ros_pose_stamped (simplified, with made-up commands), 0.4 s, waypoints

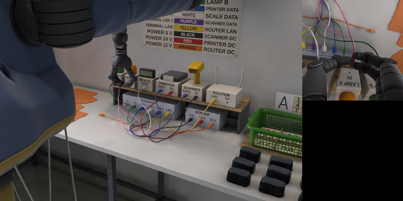R 802 24 162, 12 3 -99, -1 100 3, 5, tips 0 -15 158, 15 12 158, -15 12 160. Base. Camera -550 -763 662, 85 39 -35, 42 -91 0
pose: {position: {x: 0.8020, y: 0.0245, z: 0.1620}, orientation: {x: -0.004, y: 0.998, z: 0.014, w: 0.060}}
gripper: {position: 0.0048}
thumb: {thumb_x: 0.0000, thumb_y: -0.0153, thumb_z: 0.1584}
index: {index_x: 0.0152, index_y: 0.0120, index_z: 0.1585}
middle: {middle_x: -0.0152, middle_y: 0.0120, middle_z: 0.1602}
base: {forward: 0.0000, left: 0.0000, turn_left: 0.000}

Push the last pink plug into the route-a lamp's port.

pose: {position: {x: 0.8109, y: 0.0236, z: 0.1574}, orientation: {x: -0.005, y: 0.998, z: 0.014, w: 0.064}}
gripper: {position: 0.0000}
thumb: {thumb_x: 0.0000, thumb_y: -0.0023, thumb_z: 0.1505}
index: {index_x: 0.0152, index_y: 0.0038, index_z: 0.1543}
middle: {middle_x: -0.0152, middle_y: 0.0005, middle_z: 0.1539}
